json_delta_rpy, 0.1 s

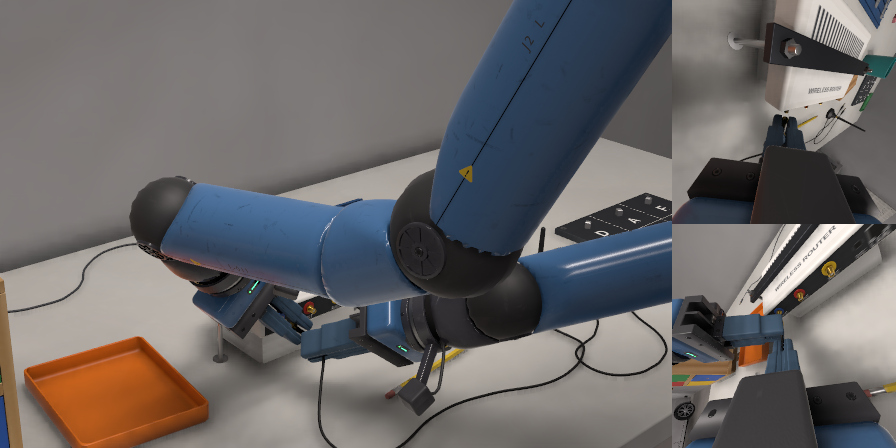R 499 157 61, 79 41 -45, 3 -77 -64, 3. L 534 161 71, 3 -67 -74, 3 -74 67, 8. Camera -247 748 611, 71 -59 -39, -63 -78 3

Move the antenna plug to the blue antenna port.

{"right": {"grip": 0.00}, "left": {"position": {"x": 1.0, "y": -0.5, "z": 0.5}, "grip": 0.00}}
